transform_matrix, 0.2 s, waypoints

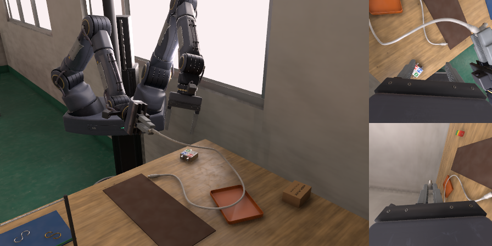R 547 222 184, 80 60 -7, 11 -26 -96, 11. L 470 315 146, 31 -20 -93, 1 -98 21, 78. Camera 1494 346 632, -91 -1 -41, -1 100 -2
right matrix: 0.591 0.110 0.799 0.547 -0.758 -0.262 0.597 0.222 0.275 -0.959 -0.072 0.184; gripper: 0.011
left matrix: 0.952 0.012 0.305 0.470 0.076 -0.977 -0.199 0.315 0.296 0.212 -0.931 0.146; gripper: 0.078

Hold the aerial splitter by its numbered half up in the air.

right matrix: 0.591 0.111 0.799 0.547 -0.759 -0.261 0.597 0.222 0.275 -0.959 -0.070 0.184; gripper: 0.000
left matrix: 0.929 -0.154 0.336 0.457 -0.082 -0.972 -0.219 0.323 0.360 0.176 -0.916 0.133
